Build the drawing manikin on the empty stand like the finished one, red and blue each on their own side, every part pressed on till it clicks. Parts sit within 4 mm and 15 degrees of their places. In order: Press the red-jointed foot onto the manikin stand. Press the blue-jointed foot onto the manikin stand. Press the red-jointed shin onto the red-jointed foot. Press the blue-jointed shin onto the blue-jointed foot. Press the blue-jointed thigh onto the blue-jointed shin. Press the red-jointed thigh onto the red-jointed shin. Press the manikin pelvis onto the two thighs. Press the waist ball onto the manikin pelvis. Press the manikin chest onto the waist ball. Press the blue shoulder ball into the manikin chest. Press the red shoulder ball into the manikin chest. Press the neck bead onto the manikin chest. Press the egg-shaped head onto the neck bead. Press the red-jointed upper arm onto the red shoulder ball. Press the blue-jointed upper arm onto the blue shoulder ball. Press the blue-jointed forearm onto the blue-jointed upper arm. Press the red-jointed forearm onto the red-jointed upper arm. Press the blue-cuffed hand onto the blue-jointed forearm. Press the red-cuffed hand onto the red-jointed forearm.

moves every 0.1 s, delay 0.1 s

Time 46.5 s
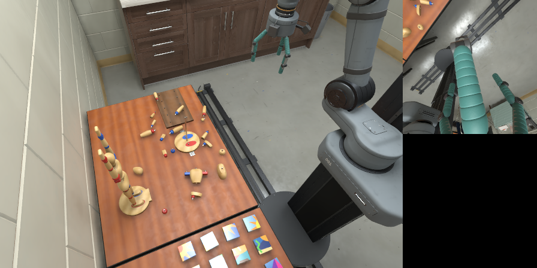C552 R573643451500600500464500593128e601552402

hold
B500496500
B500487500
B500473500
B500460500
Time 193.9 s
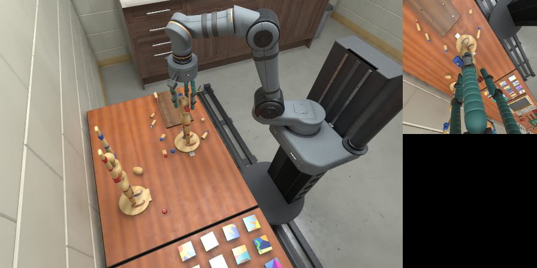C552 R485662414499600500593501536060e544585406

R500496500
R500492500
R500486500
R500481500500499499500
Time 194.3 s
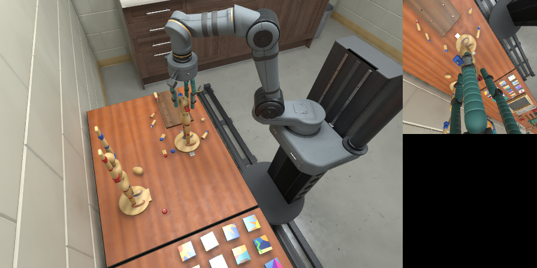C552 R485660414499600500593501537060e544584406

R498477499500498499500
R493476497501495499500
R486474494501490499500
R481480491501486499500
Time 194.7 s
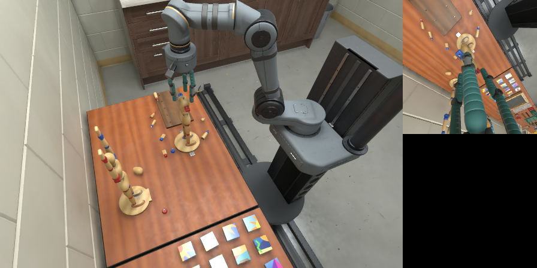C552 R483649413500600501591499542060e539586406

R477493488501483499500
R477511485500482499500
R479529483500483500500
R484543485500486500500
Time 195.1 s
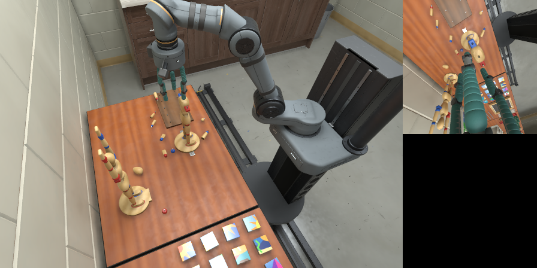C552 R474649408502600501578498563060e529591404

R489553488499490501500
R492558491499493501500
R494560493499495501500
R496561494499496502500
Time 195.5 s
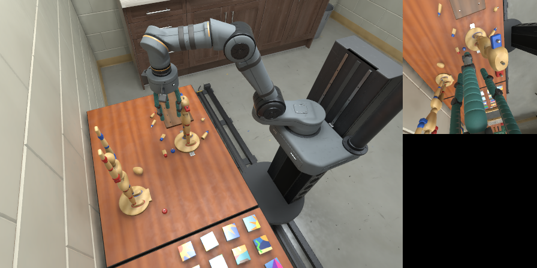C552 R469672403502600501568498573060e525593402

R497561495499497502500
R498560496499498501500
R498560496499498501500
R498556496499498502500
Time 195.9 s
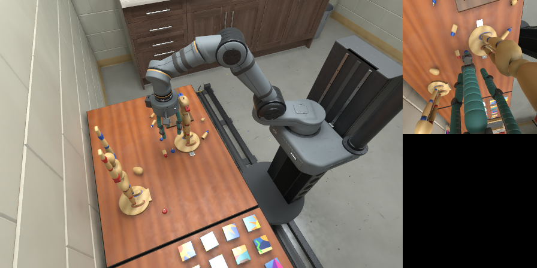C552 R468698401502600500565499576060e518598401

R499548497500498502500
R500536499500499501500
R500522499
R500511500
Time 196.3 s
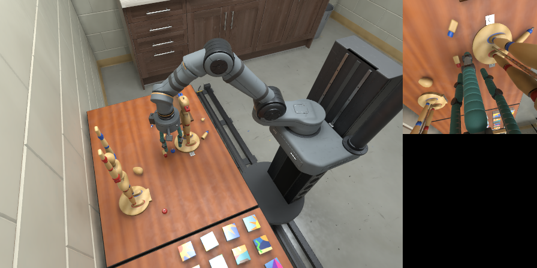C552 R467717400501600500563499578060e511604400

R500505500
hold
hold
hold
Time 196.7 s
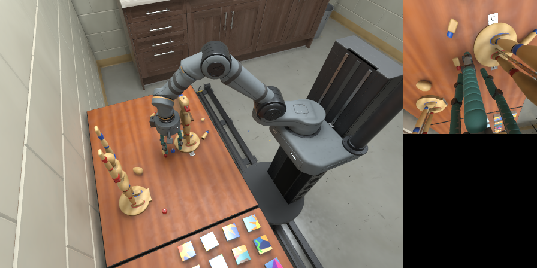C552 R467718400500600500563500578060e511605400

hold
R501504500500500500472
R501509499
R500515499
R500518499500500501500
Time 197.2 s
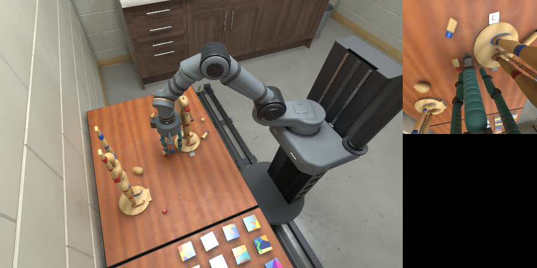C552 R468722400500600500563500578046e509607400

R500516500
R500511500
hold
hold
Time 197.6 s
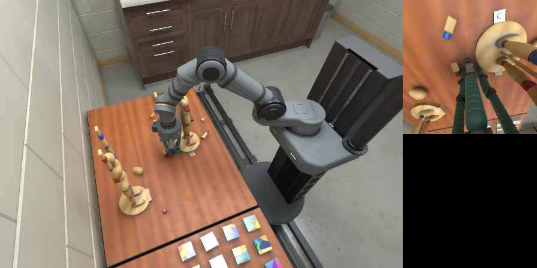C552 R468727400500600500563500578032e507609400

hold
R500500500
R500500500500500500468
hold
R500500500
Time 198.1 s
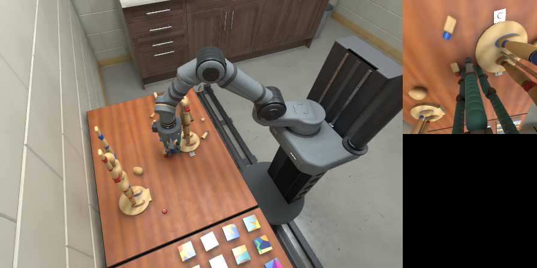C552 R468727400499600500563501578028e507609400

hold
hold
hold
hold
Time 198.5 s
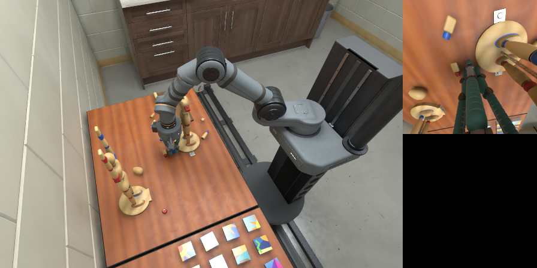C552 R468727400499600500563501578019e507609400

hold
hold
R500497500
R500493500
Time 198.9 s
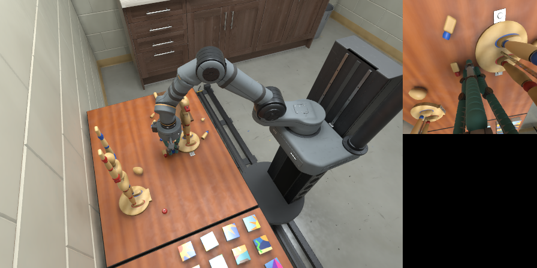C552 R468727400499600500563501578018e508609400

R500486500
R499479502
R493471507500499499500
R487465514501498499500
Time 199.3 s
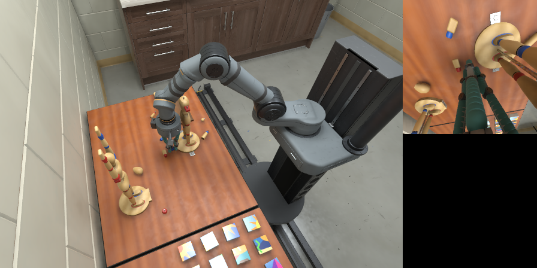C552 R466718401500600500562500578018e511605401

R480460522501497499500
R477457528502497498500
R479453532502497498500
R484450532502497498500
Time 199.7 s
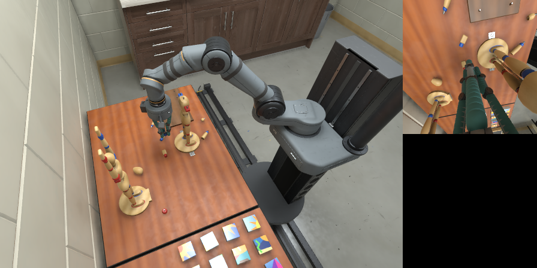C552 R458699412502600502559497581018e512604407

R492447529
R499445525502499499500
R509444520
R518444515501501499500
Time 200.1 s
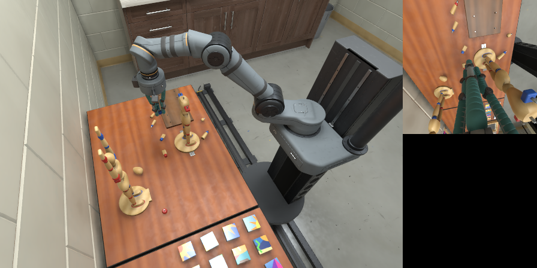C552 R457676423502600504557495582018e514603412

R527446509499502499500
R533450505498503500500
R537455499498503500500
R538463495498503500500
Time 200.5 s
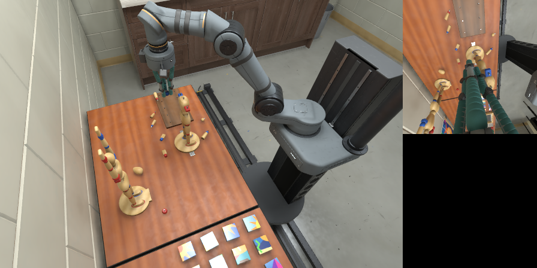C552 R470654425501600502560498580018e526593414

R531480494498502500500
R522496496498502500500
R511506498
R504508499
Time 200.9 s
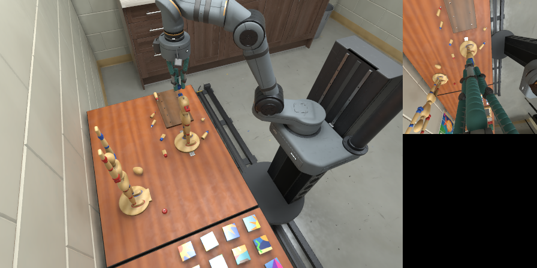C552 R480649423500600500563500578018e537587413

R501506499
R500503500
hold
hold
hold
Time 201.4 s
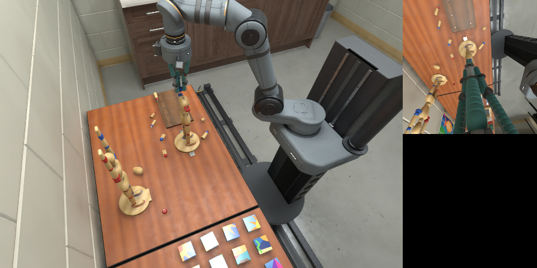C552 R480651423500600500563500578018e537587412

R500505500502500499500
R500509500504500499500
R500508499
R500504499
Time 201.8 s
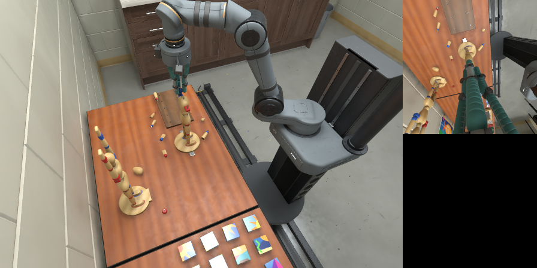C552 R480654423501600503563497578018e537587411

R500503501
R500503501
hold
R500501500
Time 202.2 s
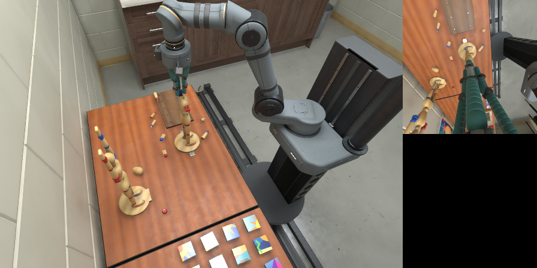C552 R480655423501600503563497578018e537587411

hold
hold
R500503500
R500505500
R500505500
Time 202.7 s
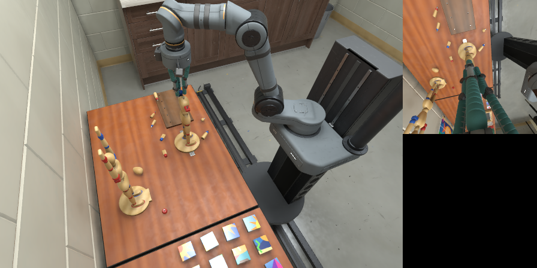C552 R480656423501600503563497578018e537587411

R500505500e499500504
R500507500500500499500
R500508500
R500509500
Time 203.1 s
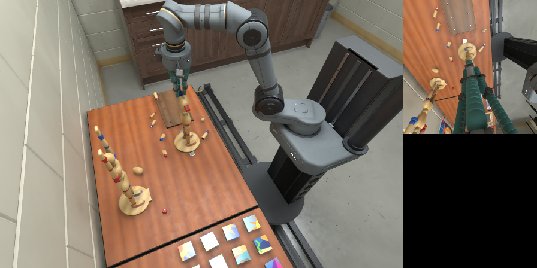C552 R480656423501600503563497578018e537587412

R500511499
hold
hold
hold
R500506499
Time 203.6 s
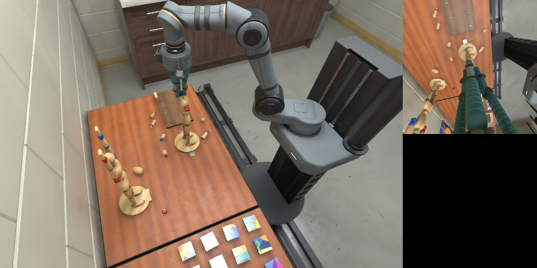C552 R480657423501600504563497578018e537587412

R500504499
hold
hold
R500502499
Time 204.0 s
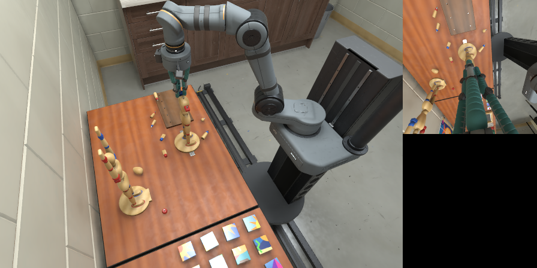C552 R480657423501600504563497578018e537587412

R500501499
R500500499
R500499500
hold
hold
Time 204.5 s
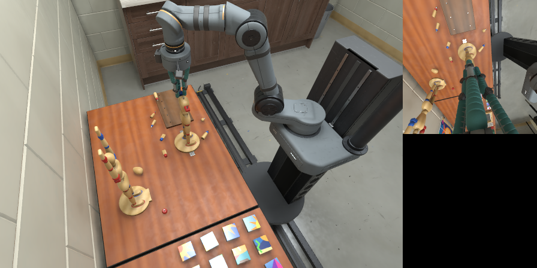C552 R480657423502600503563496578018e537587412

R500499500
hold
hold
R500499500500500500523
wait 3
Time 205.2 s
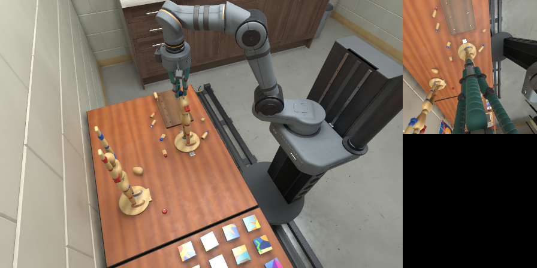C552 R480657423502600504563496578030e537587411

hold
hold
R500499500
R500496500
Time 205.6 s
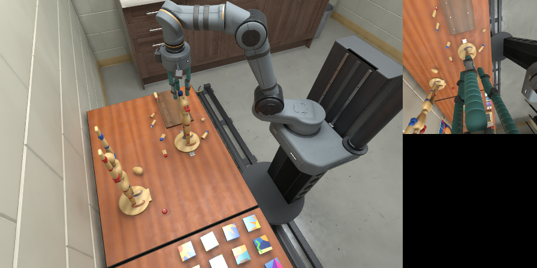C552 R480657423502600503563496578041e537587412

R500490500
R500484499
R498483496500498500500
R496485490500496500500
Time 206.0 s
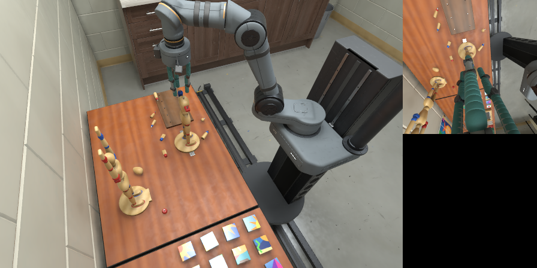C552 R480651423501600503562496578041e536588412

R491493479500492499500
R485503465501486499500
R481514453501482499500
R480522447500481499500
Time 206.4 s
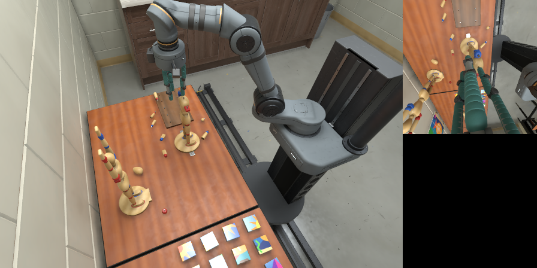C552 R474651409502600504546495589041e530590405

R481526445500481500500
R483529445500481500500
R486532445499482500500
R488534446499483501500
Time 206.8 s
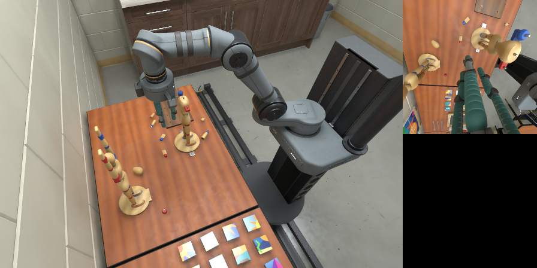C552 R466664386502600505520494598041e522595392

R490535447499483501500
R491537448498484501500
R493539448498485501500
R495540450498486501500
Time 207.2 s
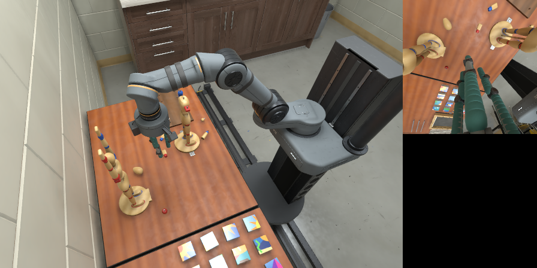C552 R462680363501600504496496600041e517602379

R498541450498486501500
R499543451498487501500
R501544453497487501500
R502545455497488501500
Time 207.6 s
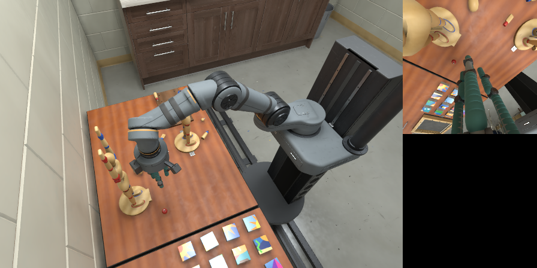C552 R462698342501600502476498597041e513611366

R503544462498490501500
R503541470498492501500
R501533482498495501500
R499521492
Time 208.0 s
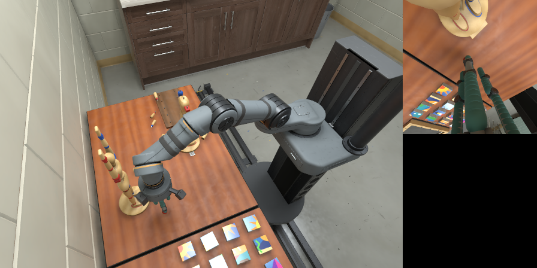C552 R463715329500600501464499593041e511621357

R499511498
R499505500
hold
hold
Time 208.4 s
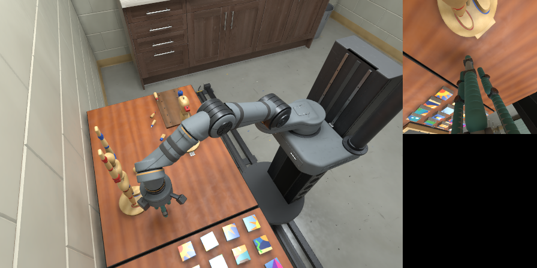C552 R463719329500600500464500593041e510623357

R500500500
hold
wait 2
R500505500
R500511500
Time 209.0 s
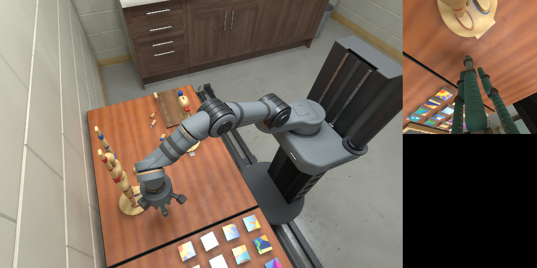C552 R463719329500600500464500593041e510623357

R500517500500500499500
R500519500
R500514500
R500508499
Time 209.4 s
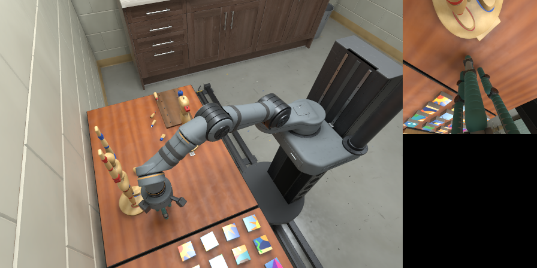C552 R463726329501600500464500593041e508627356

R500503500
hold
hold
hold
R500500500500500500460
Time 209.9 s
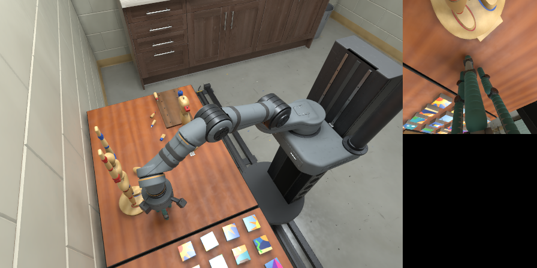C552 R463727329501600500464500593041e508627356

hold
hold
hold
hold
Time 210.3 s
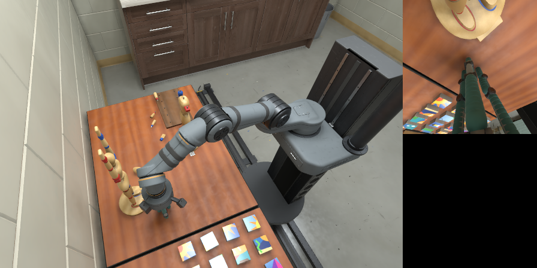C552 R463727329501600500464500593021e508627356

hold
hold
hold
hold
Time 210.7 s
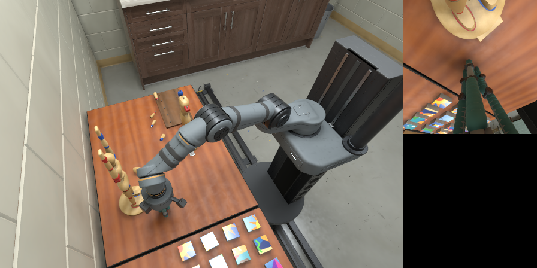C552 R463727329501600500464500593019e508627356

hold
R500498500
R500496500
R500490500
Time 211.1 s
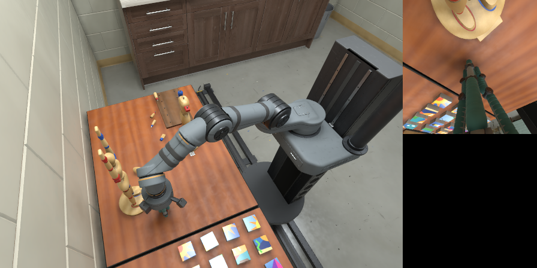C552 R463726329500600500464500593019e508627356

R500482501
R502473506
R505466514501500500500
R508461525501499500500
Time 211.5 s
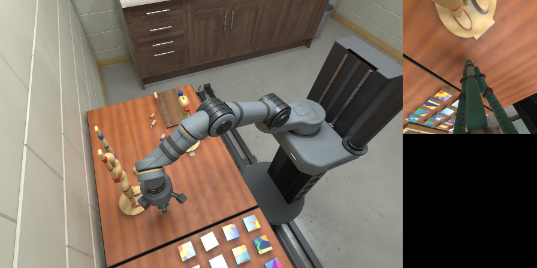C552 R464716331500600500464500593019e511619359

R511458536501498499500e512467530
R513457543
R514457546502499499500
R515458546
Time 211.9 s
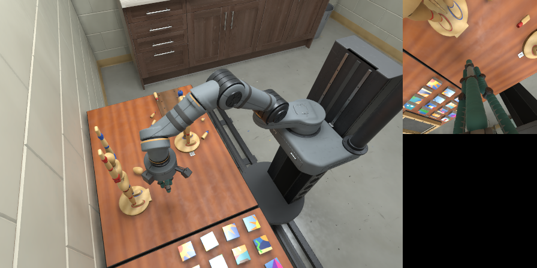C552 R469697348499600501462499593019e519603373

R515458545502499498500
R514458545
R514458546
R515457546
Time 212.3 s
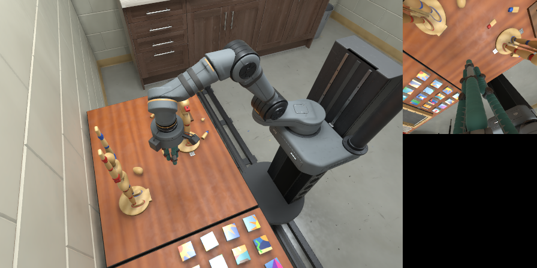C552 R475679367500600502461498592019e529592387

R515457546
R514457546500501499500
R513458546
R513459545500501499500
